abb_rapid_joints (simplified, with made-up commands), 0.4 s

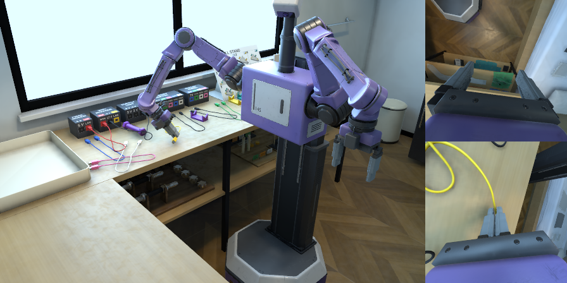R joints 148 46 -22 104 0 -80 -34, 294 -432 31, -46 40 -79, -41 70 59, 6. L joints 159 -15 -59 114 51 -82 -43, 329 486 278, 0 0 -100, 0 100 0, 94. Torso joints 682. Base. Camera 1193 913 801, -58 -68 -45, -77 64 0
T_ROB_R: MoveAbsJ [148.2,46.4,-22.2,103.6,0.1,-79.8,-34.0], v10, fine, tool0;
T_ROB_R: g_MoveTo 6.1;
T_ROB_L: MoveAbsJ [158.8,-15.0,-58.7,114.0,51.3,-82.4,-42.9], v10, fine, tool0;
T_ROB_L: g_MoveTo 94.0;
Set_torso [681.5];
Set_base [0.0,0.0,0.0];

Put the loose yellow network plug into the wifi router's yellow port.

T_ROB_R: MoveAbsJ [137.6,48.2,-15.4,95.3,9.2,-95.0,-30.9], v150, fine, tool0;
T_ROB_R: g_MoveTo 0.3;
